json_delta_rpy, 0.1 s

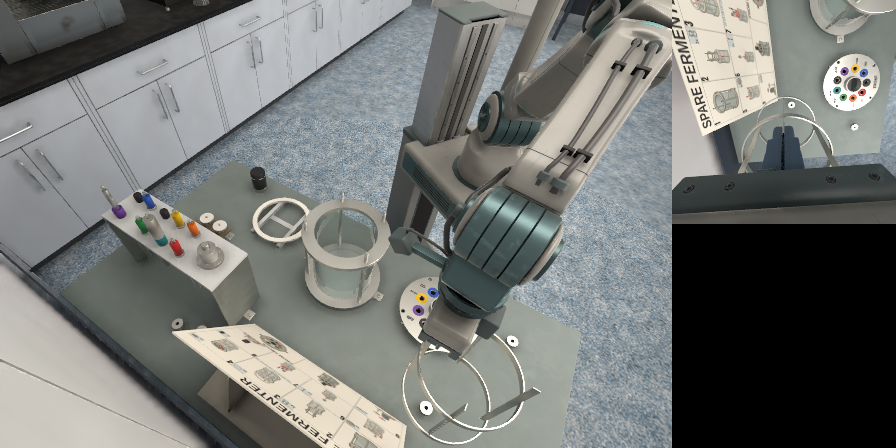R 401 -442 382, 0 -1 -100, -53 85 0, 1. Base. Camera 502 -659 840, -57 29 -77, 43 90 3

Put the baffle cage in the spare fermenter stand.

{"arm": {"position": {"x": -22.3, "y": -0.3, "z": 8.8}, "rotation": {"roll": -0.1, "pitch": 0.1, "yaw": 0.3}, "grip": 0.00}}
